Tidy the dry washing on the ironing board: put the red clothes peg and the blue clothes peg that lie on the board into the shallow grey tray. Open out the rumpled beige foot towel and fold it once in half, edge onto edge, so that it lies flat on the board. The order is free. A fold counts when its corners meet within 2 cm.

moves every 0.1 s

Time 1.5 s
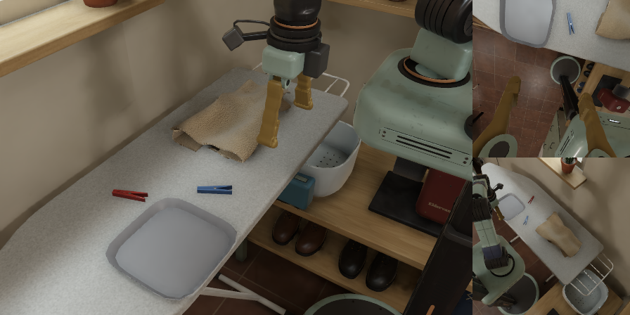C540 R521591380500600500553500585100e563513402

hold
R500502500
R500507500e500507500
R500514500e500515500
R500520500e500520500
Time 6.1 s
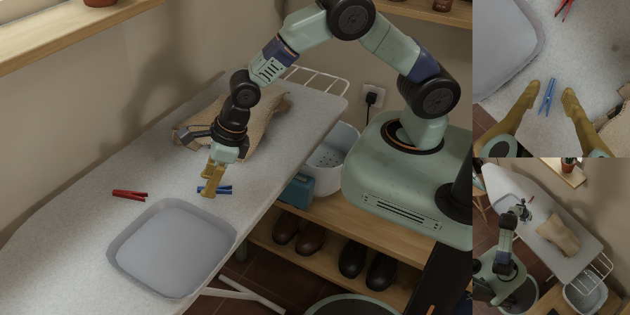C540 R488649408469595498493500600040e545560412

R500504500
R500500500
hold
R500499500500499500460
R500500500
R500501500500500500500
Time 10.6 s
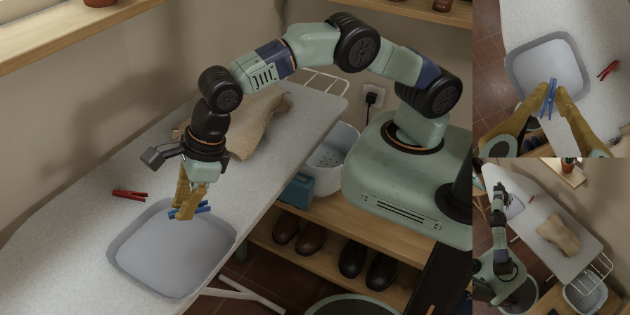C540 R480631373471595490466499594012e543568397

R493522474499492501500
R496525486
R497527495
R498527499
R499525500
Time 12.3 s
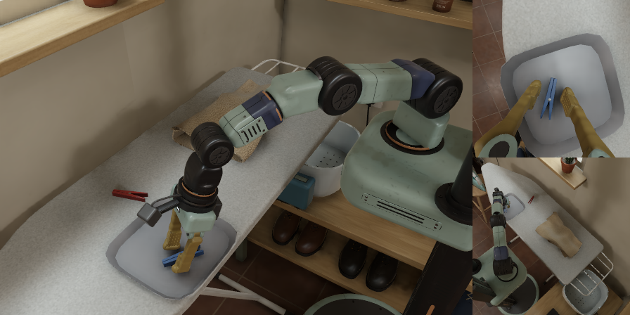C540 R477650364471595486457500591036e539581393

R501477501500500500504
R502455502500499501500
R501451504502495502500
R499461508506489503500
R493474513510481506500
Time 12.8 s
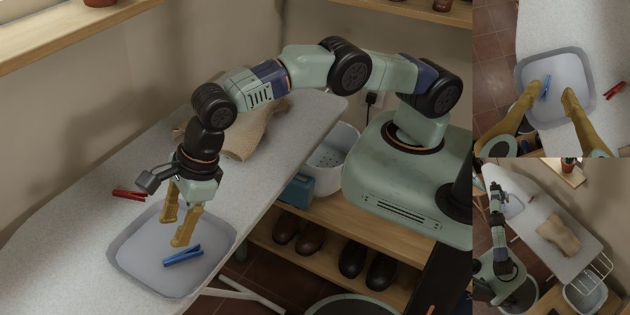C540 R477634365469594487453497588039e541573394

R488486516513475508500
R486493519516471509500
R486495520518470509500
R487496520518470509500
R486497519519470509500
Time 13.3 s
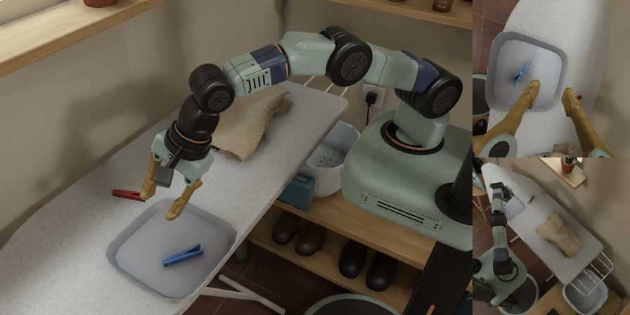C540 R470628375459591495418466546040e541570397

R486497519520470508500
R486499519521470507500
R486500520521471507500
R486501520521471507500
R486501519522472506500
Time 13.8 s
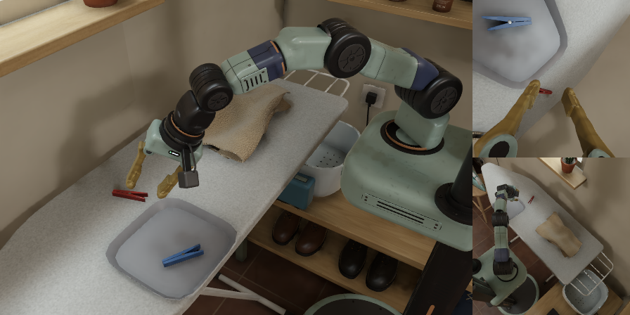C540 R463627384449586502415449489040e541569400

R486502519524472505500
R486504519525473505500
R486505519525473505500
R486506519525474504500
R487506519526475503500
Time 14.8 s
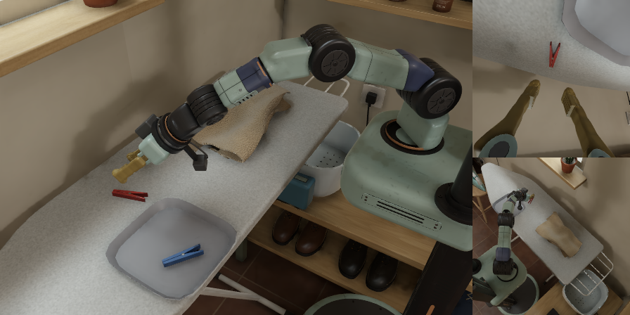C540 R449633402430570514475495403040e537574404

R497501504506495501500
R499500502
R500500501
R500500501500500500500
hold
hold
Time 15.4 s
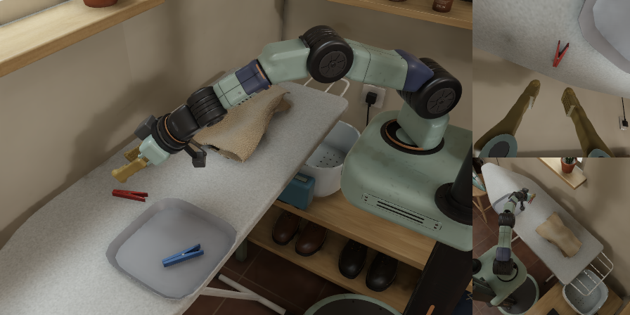C540 R448633404428568515480500402040e537574405

R496514500500499500500
R492527501500497500500
R492532501500497500500
R494529501500498500500
R497524500
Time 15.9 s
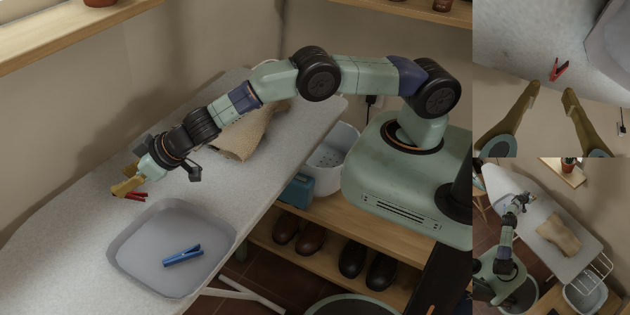C540 R445645404428568513483500401040e534584405

R499520500
R500512500
hold
hold
R500501500500500500490
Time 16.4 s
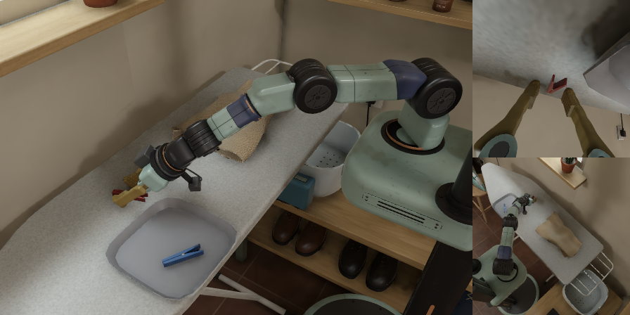C540 R445650404428568512483500401040e533589405

R500502500500500500490
R500502500500500500490
hold
hold
R499502501500500499469
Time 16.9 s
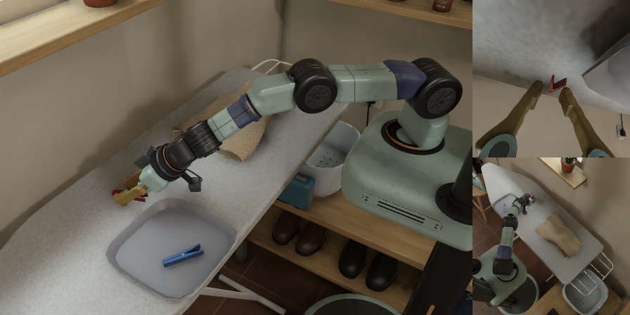C540 R445650404427568512483500401030e533589405

hold
hold
R500502501
hold
hold
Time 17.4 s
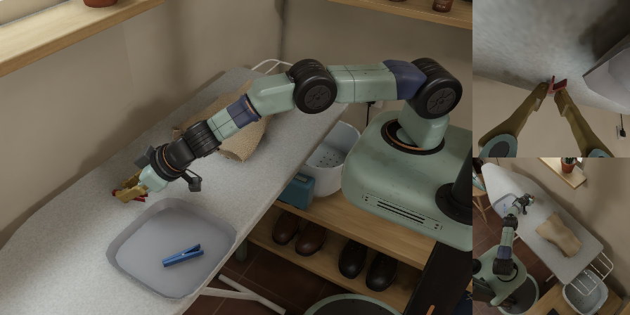C540 R445650404428568512483500401012e533589405

hold
hold
hold
R500483501
R500465501
R501456500
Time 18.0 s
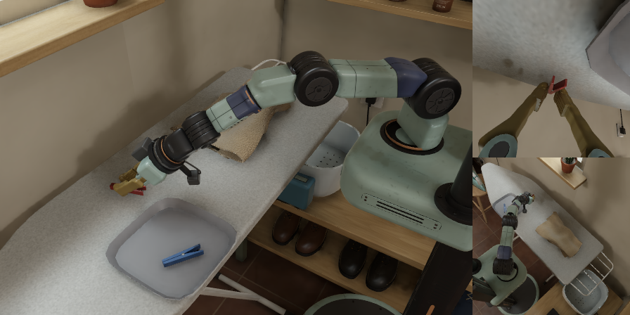C540 R445644404428568512483500401012e534584406

R504458497
R513466488500499500500
R524476479
R533488472500499500500
R539497467
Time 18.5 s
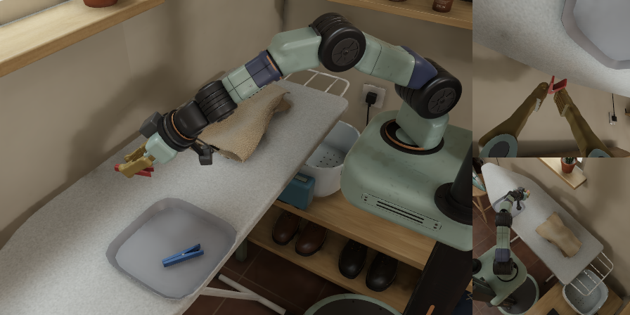C540 R454628396428568512484500401012e541567403

R540508466500499500500
R538516468
R530523475499499499500
R521526482499499499500
R511529491
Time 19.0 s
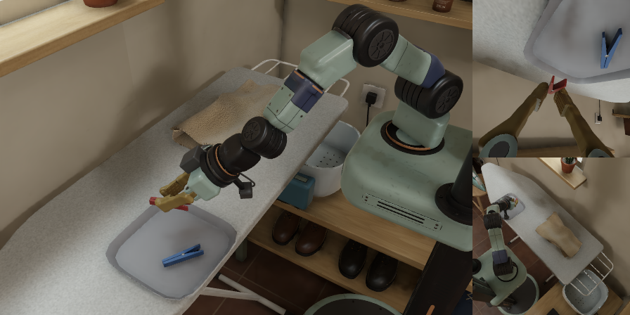C540 R470634383427568511486500401012e548563394

R504529497
R501529500
R501526500
R501516500
hold
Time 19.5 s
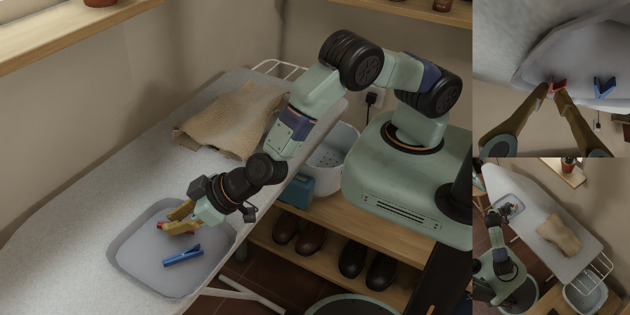C540 R472649381427568510486500401012e544570392

hold
R500500500
hold
hold
R500500500500500500524
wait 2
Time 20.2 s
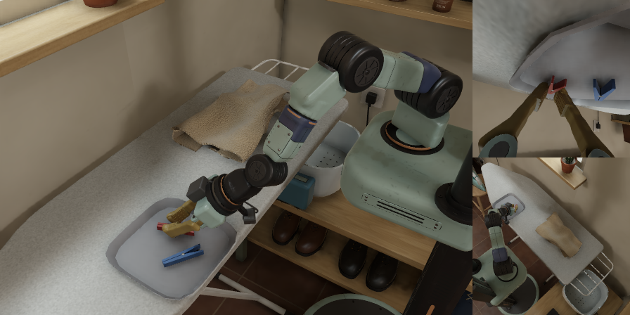C540 R472649381427568510486500401012e544571392

hold
hold
hold
hold
hold
R503478500500500500540
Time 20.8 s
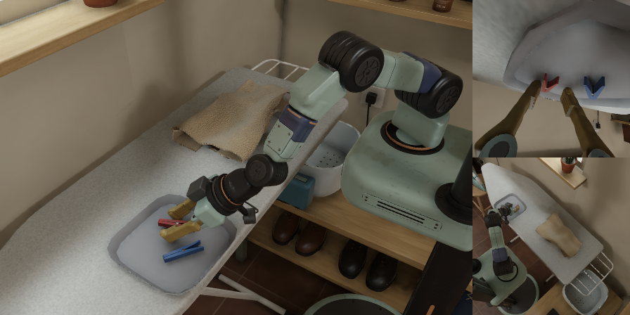C540 R472649381427568510486500401036e544571391

R506457501500501500540
R508452505496504499540
R509461510492508499525
R509474518486515498500
R509486526481522497500
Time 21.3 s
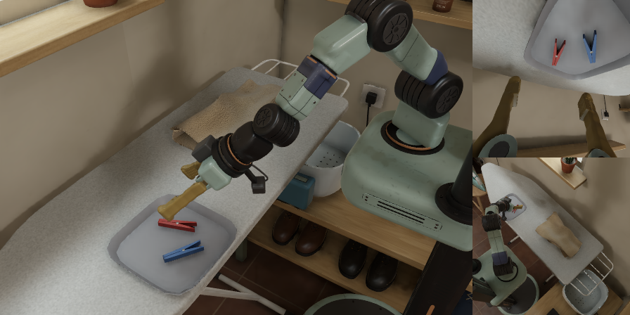C540 R476630385430571510475489404100e552556397

R509493531478525496500
R510496532477527496500
R511496532477528496500
R511497532478528496500
R510498532479528495500
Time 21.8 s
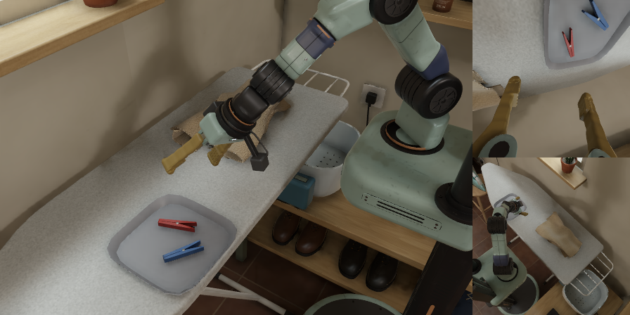C540 R481627401441580510433458438100e556550407

R510499532479529495500
R510499532480530495500
R511499532482531495500
R511499531483532495500
R510500531483532495500
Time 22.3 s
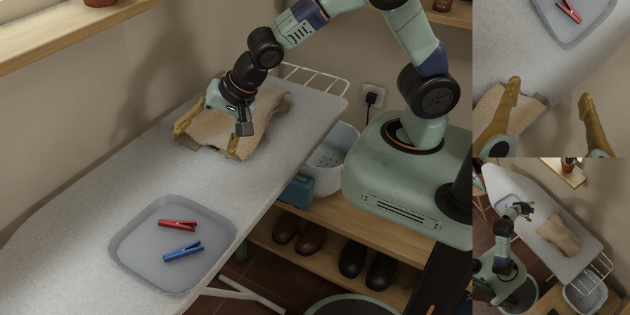C540 R486627418454588509411454499100e558549415

R510501532484532495500
R510501532485532495500
R511502532486533495500
R511502532487533494500
R511503532488533494500
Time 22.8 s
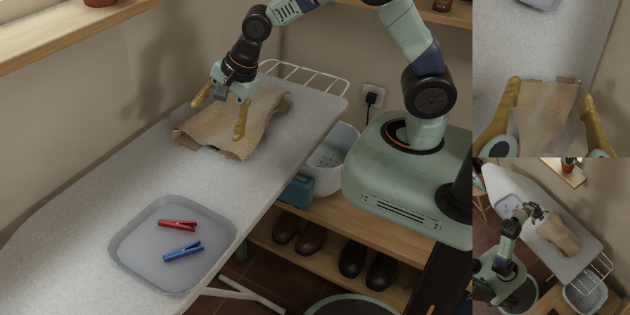C540 R492627435467594506426470561100e556550422

R510504532489534494500
R510504532490534494500
R511504532492534493500
R511504532493534493500
R510505532494535494500
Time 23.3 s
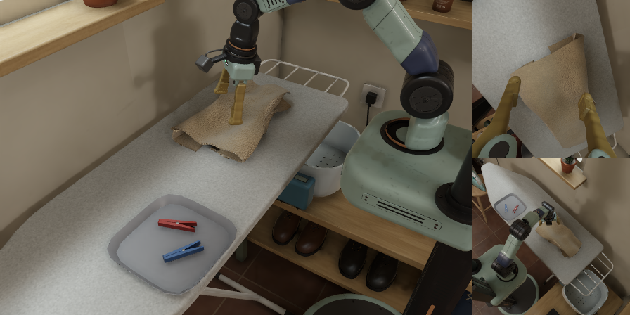C540 R497629452482598504475491597100e552555431

R510506532495535494500
R510506531495534493500
R510505529496532493500
R509505526497529494500
R507504521498523495500
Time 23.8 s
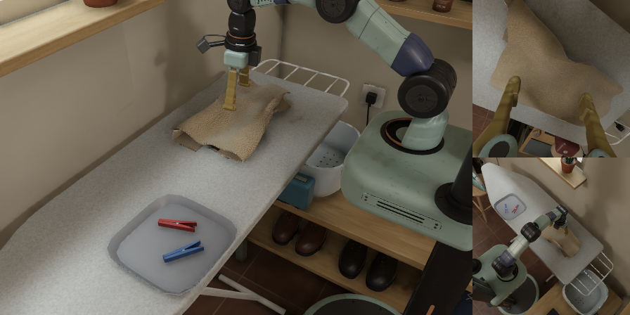C540 R502632466494600502529500596100e548565440

R505503516498518496500
R503502511499512498500
R502501506500507499500
R501500503500503499500
hold
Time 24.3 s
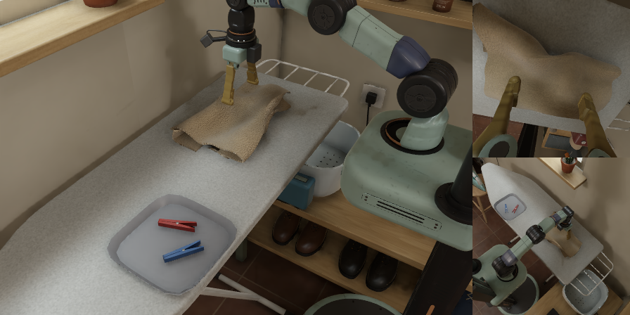C540 R504633473500600500553500585100e546572444

R500500500500500500500
hold
hold
R500515500
R500531500
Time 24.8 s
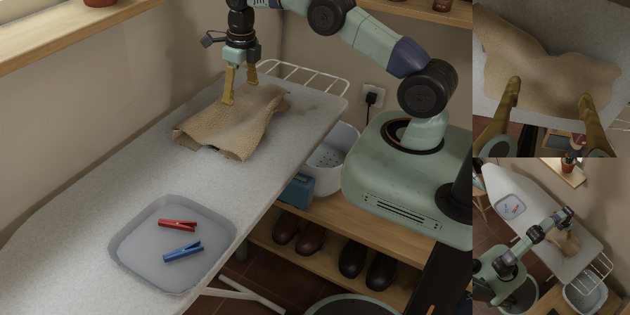C540 R504634473500600500553500585100e546572444

R500536500
R500533500
R500526500
R499520499500498500500
R495511489500487500500
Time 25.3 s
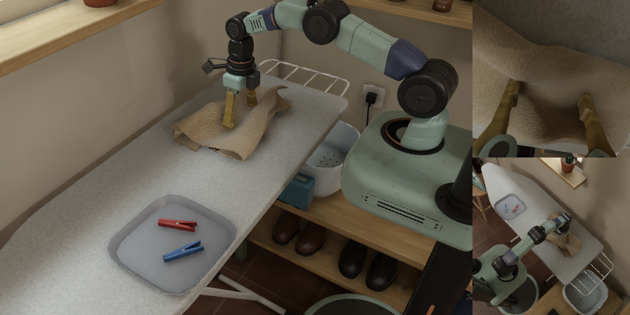C540 R504650473500600500552499585100e544577445

R491507478499474500500
R487507472498467501500
R486506471498466501500
R487506471497465500500
R489505474496465499500
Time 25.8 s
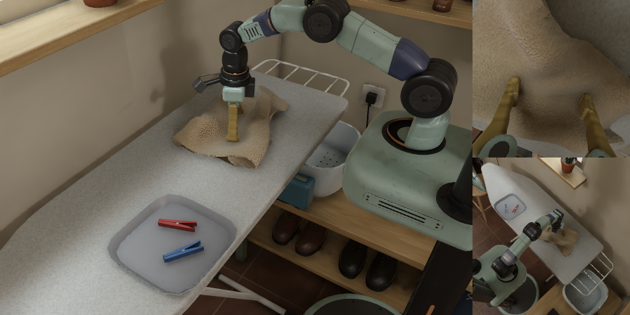C540 R500651462500600503502497600100e542573438

R491505476496465499500
R492506477496465500500
R492506478497465499500
R492505479497465499500
R493505479497465498500
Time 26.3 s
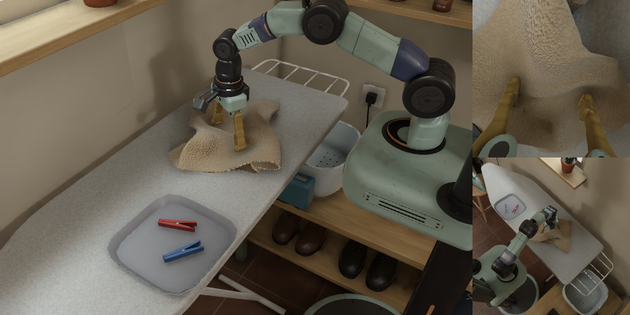C540 R497651452498600503445497583100e540572433

R493505479497464498500
R493506480497464498500
R494506480497465498500
R494505479498465497500
R494505480498465497500
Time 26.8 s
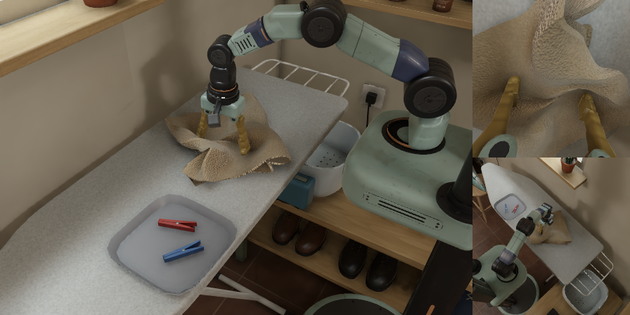C540 R493651443498600502407497537100e539571429

R495506483498471497500
R497506487499479497500
R499506491499488497500
hold
hold
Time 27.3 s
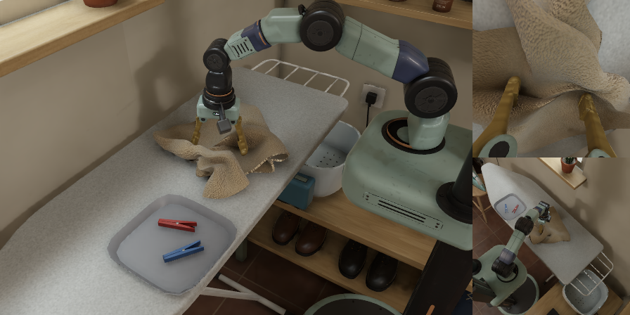C540 R492651439497600501400497509100e538572427

hold
R501482496499498497495
R500459496
R500451499500502498500
R504456503499509498500
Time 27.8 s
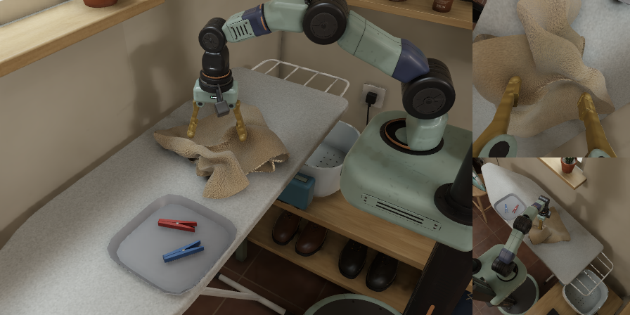C540 R491638438499600500400499509095e541567427

R507468508499519499500
R509480511499528500500
R510489512499534500500
R511493513499537499500
R512494513498538499500
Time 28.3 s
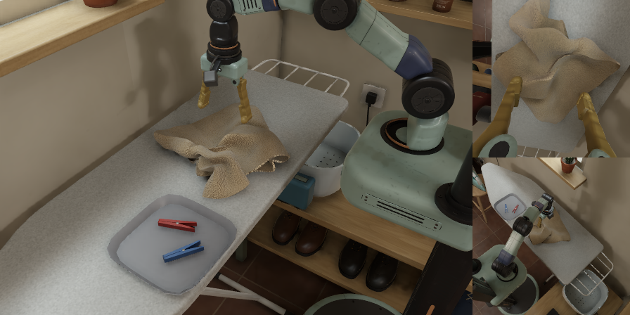C540 R496627444499600499418500557095e545562429

R512495513498537500500
R512495513499537500500
R512495512499537499500
R512495512499538499500
R511495513498538499500
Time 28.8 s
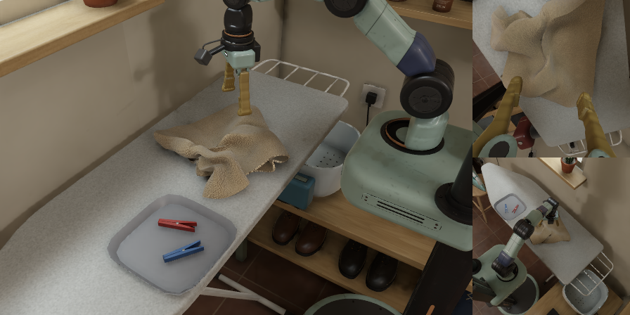C540 R502625451498600497473503596095e550558432

R511495513498537499500
R512495513498537498500
R512495513498537498500
R511495513498537498500
R511495512498535498500
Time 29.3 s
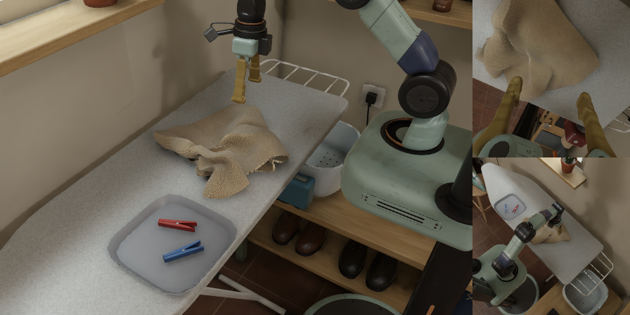C540 R508622458497600494540506591095e553556435

R510496511499532499500
R508497509499526499500
R506497507499520499500
R504498505499513499500
R502499503500508499500
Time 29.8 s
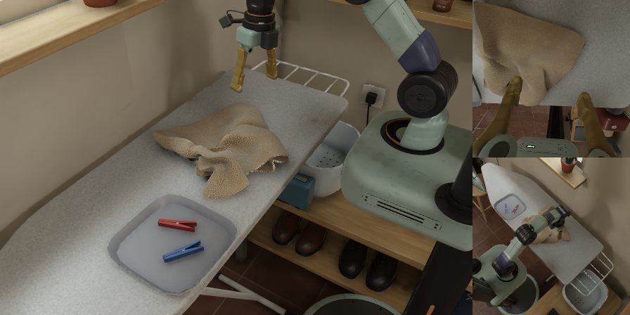C540 R512620462496600493575507566095e556555437

R501500501500504499500
hold
hold
R501512502500504501500
R501524504501508501500
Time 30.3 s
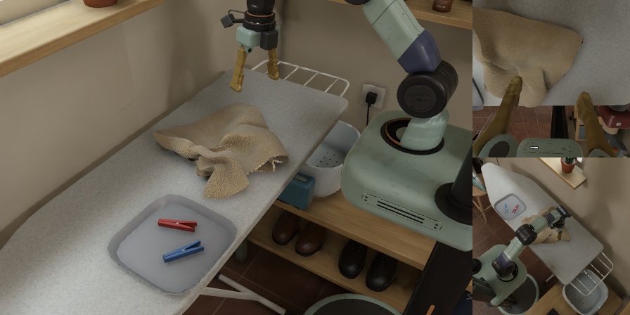C540 R512622462496600494579507561095e556555437

R501529506501510501500
R500529506501510502500
R500529505500509502500
R501528504500508501500
R501525503501506501500
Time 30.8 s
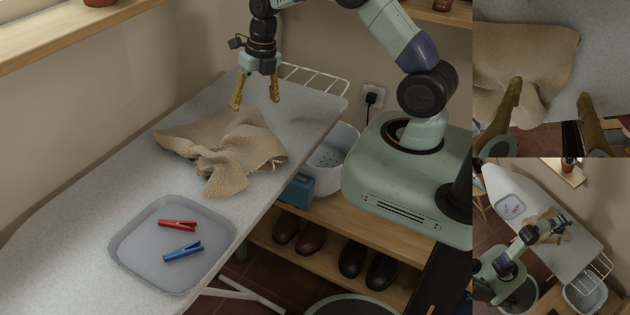C540 R512637465493600495588509547095e554558440

R500522502501503501500
R500520500
R500520500
R500520500
R500518500
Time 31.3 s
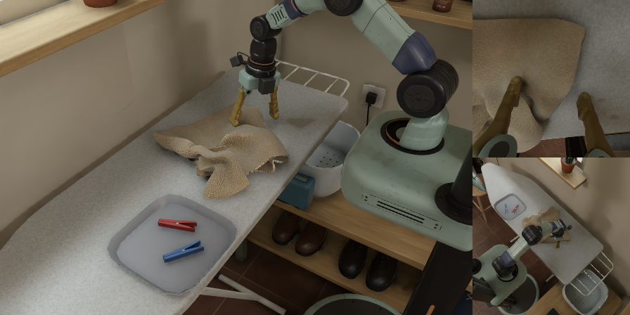C540 R512649466492600496589509545095e551563442

R500511500
hold
hold
R498501499500501500460
R497501499500501500460
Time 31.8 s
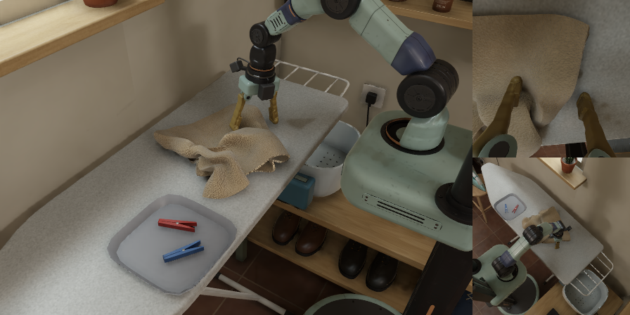C540 R512651466492600497589508544096e550564443

R496500498499500501460
R495500497
R494500498500500500500
R495501498
R495501498
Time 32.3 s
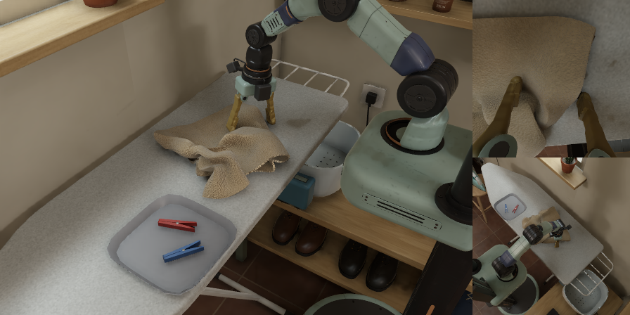C540 R510651465493600496589508544095e549565442

R496501498
R494502497499500502460
R493503497499500501490
R494503498500500501490
R495503499500500501490
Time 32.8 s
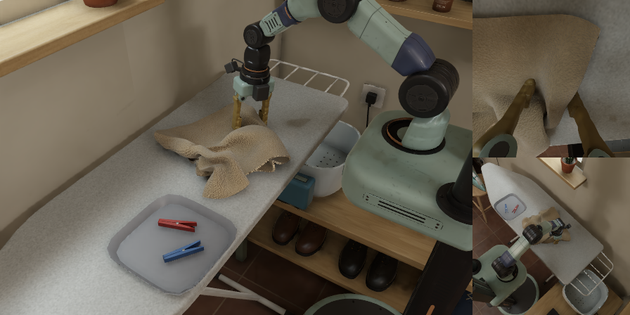C540 R509651464492600497589508544048e549565442

R497503499499500500490
R499503500499500500490
R499503500500500501490
hold
R498503500500500500490
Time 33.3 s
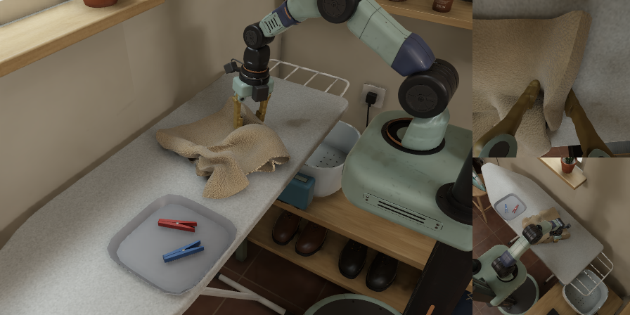C540 R509651464492600497589509545039e549565442

R498503500499500500490
R499502500499500500490
R501502501500500499490
R501502501500500499490
R501502501500500500490
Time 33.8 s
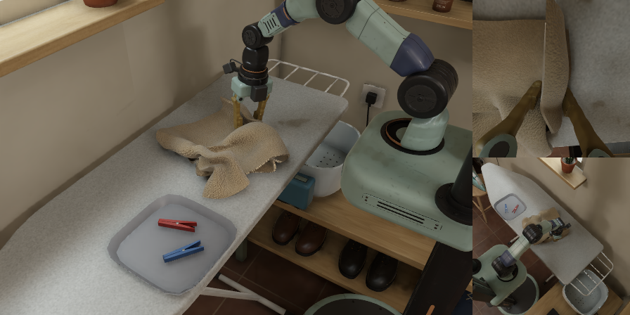C540 R508651463492600496589509545031e548565442

hold
hold
hold
R505493513500496499500
R509484525500491499490
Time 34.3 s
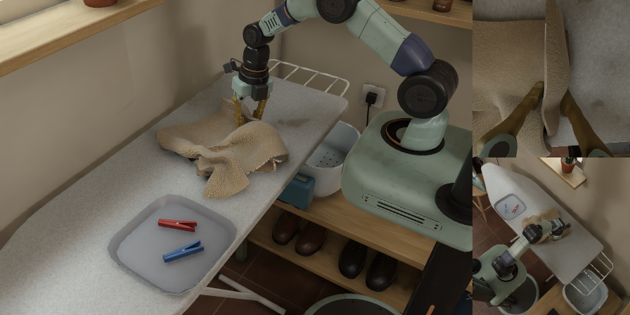C540 R508651464491600496589510545023e549565442

R512484533501488500490
R513489534502488500490
R514494535502488500490
R514497536503488501500
R513499537503488501494
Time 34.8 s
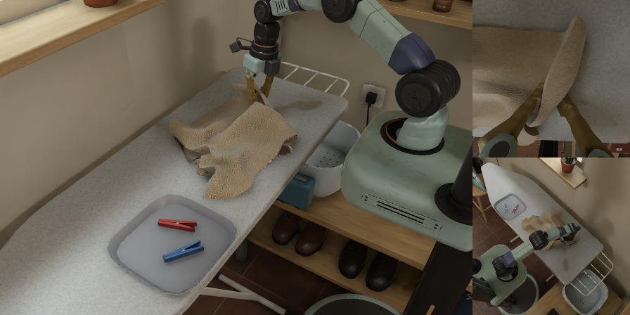C540 R515645483491600496576509565012e553569451

R513500537504488501494
R513500538506489502500
R512501538508489503500
R511502538511489504500
R510503539513490505500
